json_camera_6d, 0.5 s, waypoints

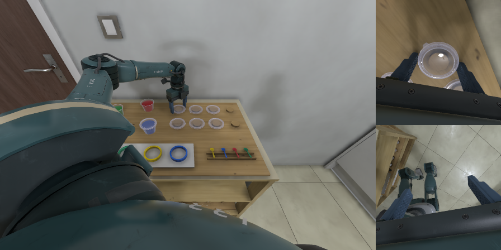R 366 154 17, 0 73 68, 71 48 -52, 110. L -51 -94 732, -1 73 68, 73 -46 51, 77. Base. Head 45 43. Camera 461, 0 -73 -68
{"right": {"position": [0.366, 0.154, 0.017], "rotation": [0.708, -0.483, 0.516, 0.707, 0.483, -0.517], "gripper": 0.110}, "left": {"position": [-0.051, -0.094, 0.732], "rotation": [-0.687, -0.501, 0.526, 0.727, -0.462, 0.509], "gripper": 0.077}, "base": [0.000, 0.000, 0.000], "head": [0.786, 0.752]}

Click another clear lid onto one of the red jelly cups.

{"right": {"position": [0.366, 0.154, 0.017], "rotation": [0.708, -0.483, 0.516, 0.707, 0.483, -0.517], "gripper": 0.110}, "left": {"position": [-0.117, -0.132, 0.706], "rotation": [-0.687, -0.501, 0.526, 0.727, -0.462, 0.508], "gripper": 0.075}, "base": [0.000, 0.000, 0.000], "head": [0.785, 0.751]}
